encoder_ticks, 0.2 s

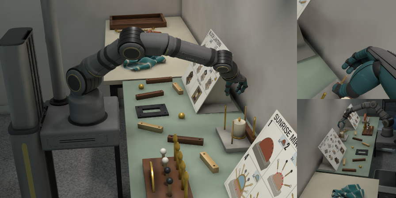R joints 39 48 42 74 10 43 -35, 615 3 187, -11 34 -93, 93 36 3, 34, tips 12 16 104, 18 63 105, 3 63 105. Torso joints 557. Base. Camera 200 -1424 836, 6 91 -42, 100 -8 -3
2489,2593,2521,2886,2165,2540,1651,34,12,16,104,18,63,105,3,63,105,557,0,0,2048

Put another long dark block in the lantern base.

2473,2569,2579,2963,2163,2569,1582,34,13,16,104,18,63,105,3,63,105,557,0,0,2048
